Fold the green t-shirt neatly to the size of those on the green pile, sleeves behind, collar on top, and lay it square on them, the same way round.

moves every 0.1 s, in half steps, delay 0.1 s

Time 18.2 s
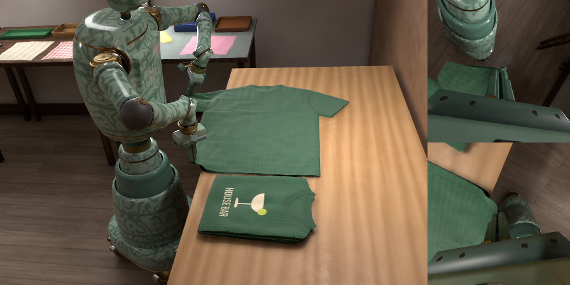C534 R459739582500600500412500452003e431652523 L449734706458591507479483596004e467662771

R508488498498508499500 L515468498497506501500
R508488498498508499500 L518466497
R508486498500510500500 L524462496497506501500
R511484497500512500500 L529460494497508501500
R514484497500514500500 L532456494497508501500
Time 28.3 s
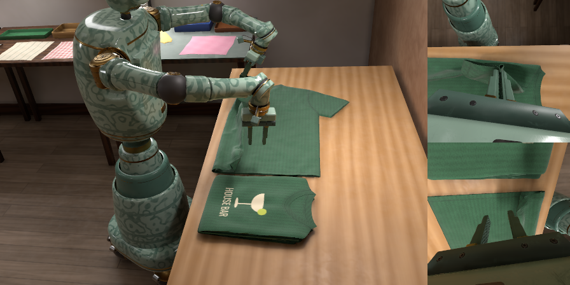C534 R518717570492600501400492499038e457644544 L511711698453588508535510593004e487653745

L446468511509482501500
L450484512506486501500
L459496510504490500500
L464500509504492500500
L470504507
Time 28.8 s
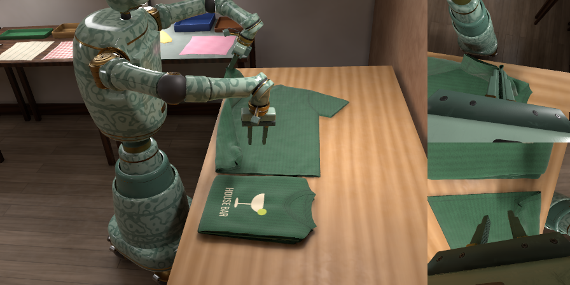C534 R518717570492600501400492499038e457644544 L498704701453588508521503598004e482646755

L474504505502496501500
L478506505502496501500
L481506505503496499500e494510510
L485506502
L487504502502498501500
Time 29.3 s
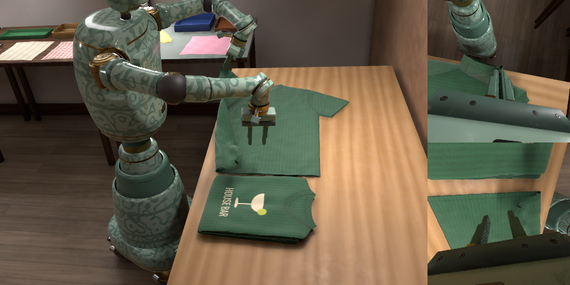C534 R518717570492600501400492499038e457644544 L491705702452588508517501598004e480647759

L492502502
L496502502500498500500
hold
hold
L498498499
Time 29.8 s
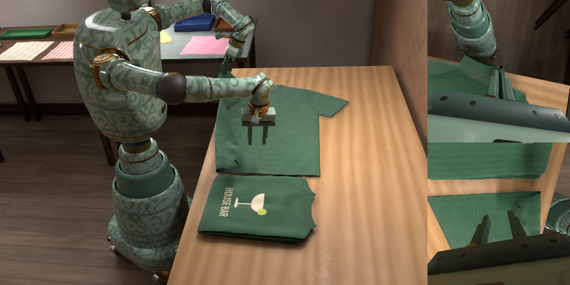C534 R518717570492600501400492499038e457644544 L490706703452588508516500599004e479648760

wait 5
L503496499503496499500
L507492500506492499500
L510490499506490499500
L511490497506490499500
L511492497507488500500
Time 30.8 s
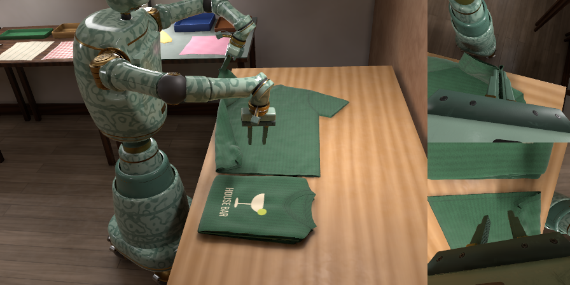C534 R518717570492600501400492499038e457644544 L491705702452588508511497599004e479647759

L513494498508484498500
L515494498508482498500
L519494495510482499500
L522496495513480498500
L526498495514476497500
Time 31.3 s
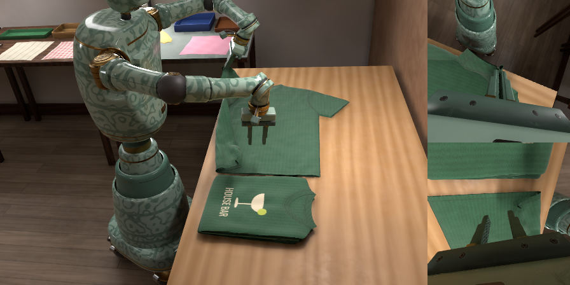C534 R518717570492600501400492499038e457644544 L495703702452587508497490599004e481644756

L529502494514476497500
L531510496513476498500
L536522494513476498500
L542532493514474497500
L543542491515474498500
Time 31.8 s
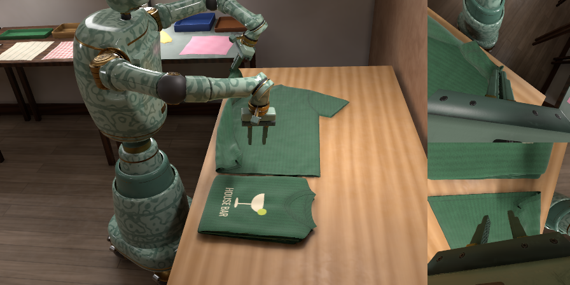C534 R518717570492600501400492499038e457644544 L505706700451587508473477594004e486644748

L545548492515474498500
L544548494515474498500
L542546493514476497500
L539544494509484496500
L537540493504492498500
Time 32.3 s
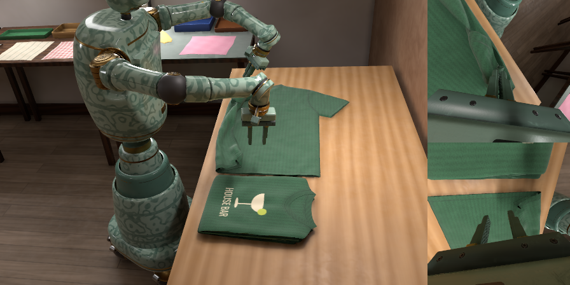C534 R518717570492600501400492499038e457644544 L515717698450586508454466582004e490649739

L535536493
L532534494499500497500
L529530494
L526526495
L524524496
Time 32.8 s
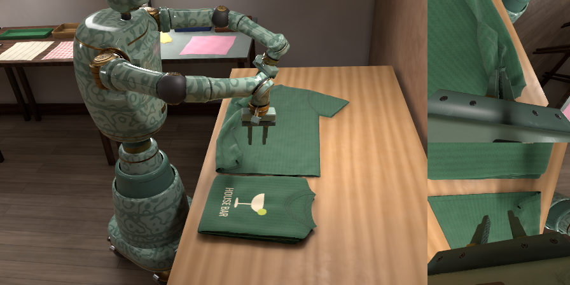C534 R518717570492600501400492499038e457644544 L524727696451587508451465580004e493656728

L524520496499500497500e499528464
L519518495e498528466
L515516498e497524467
L513516498501500498500e498522468
L513512498
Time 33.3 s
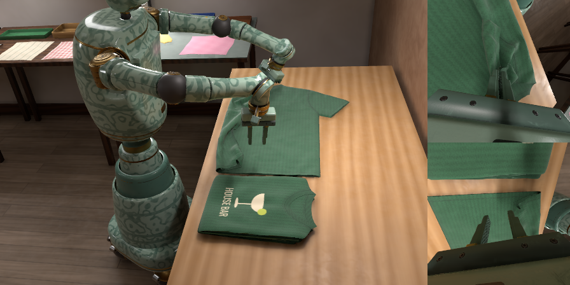C534 R518717570492600501400492499038e457644544 L530733695452587507451466580004e493665716

L506508499
hold
hold
hold
L500498500
hold
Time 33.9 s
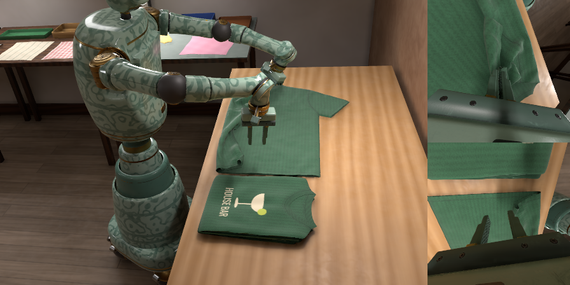C534 R518717570492600501400492499038e457644544 L532734695452587508450466580004e492666714

hold
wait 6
L500496500494512499500
L502492501488524500500e498504511
L503490502487528499500e498504511
L504492500487528499500
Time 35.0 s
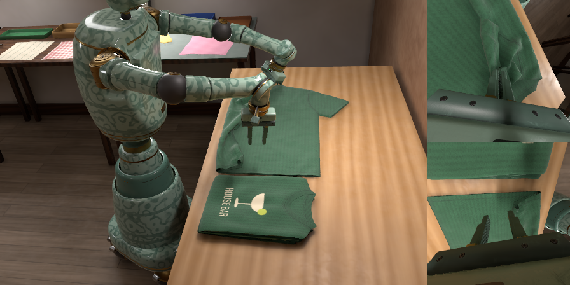C534 R518717570492600501400492499038e457644544 L532733695453588508459470586004e492666715

L504494500485528498500
L503496499484528499500
L504496500486528501500
L504496500486528501500
L504496500487528499500
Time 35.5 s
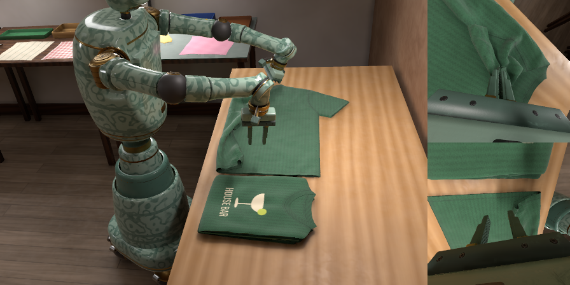C534 R518717570492600501400492499038e457644544 L533732695456589508483483597004e492666716

L504496500485528498500
L506498499485528498500
L506498499487528499500
L506500499487528499500
L506500501487528499500
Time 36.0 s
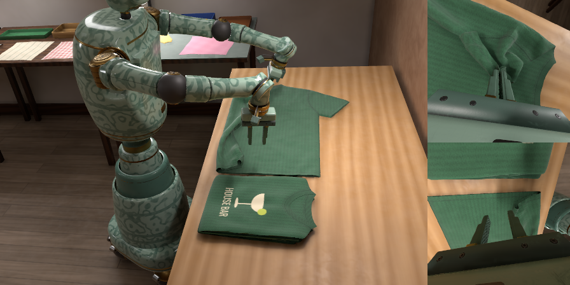C534 R518717570492600501400492499038e457644544 L535732695459591507509496600004e492666717

L506502501487528499500
L507504500488530497500
L508506498488530497500
L507508500489530498500
L508508498488528497500
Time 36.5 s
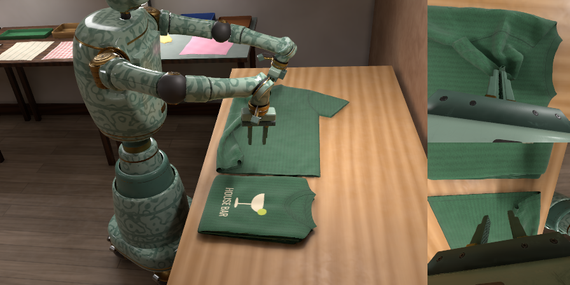C534 R518717570492600501400492499038e457644544 L537733695462592507538508592004e492668716

L508510498488528497500
L510512499488530497500
L510512499488530497500
L510512499488528497500
L508512498489526498500
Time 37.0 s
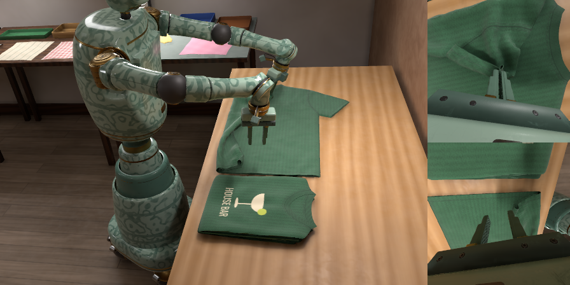C534 R518717570492600501400492499038e457644544 L540736695465594506559516579004e491669714

L504508500494518499500
hold
hold
hold
L500498500500500500500
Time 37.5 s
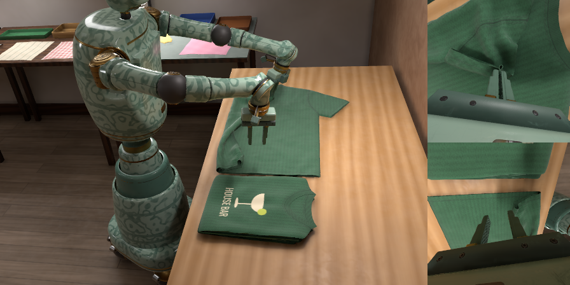C534 R518717570492600501400492499038e457644544 L541738694467594506566519572004e491670712

hold
hold
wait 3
R491510506500502500500
R483520513501504498500
R473530517499506497500
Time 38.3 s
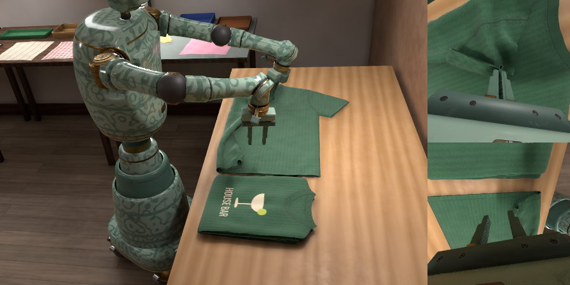C534 R517719571492600501400492499038e456645543 L541738694467594506566519572004e491669711

R469534521499506497503
R465540523499508497500
R463544526499510494500
R463550526499512494500
R464550525499514494500
